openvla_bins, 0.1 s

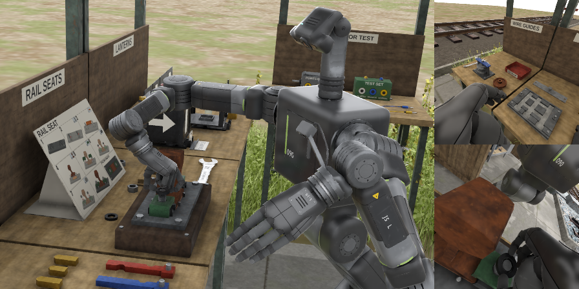R -153 137 1673, -6 94 33, 99 10 -10, 21, tips 17 22 107, 17 71 108, 7 45 63, -10 43 56, -22 41 51. L 60 157 1058, -56 58 60, 60 -22 77, 96, tips 15 12 123, 21 -106 124, 4 -106 125, -13 -107 122, -28 -104 102. Base. Camera 794, 6 -95 -31

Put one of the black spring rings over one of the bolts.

128 131 129 137 129 126 15 128 128 128 128 128 128 128 128 128 128 128 128 128 128 128 128 128 128 128 128 128 255 128 128 128 128 128 128 128 128 128 128 128 128 128 128 128 128 128 128
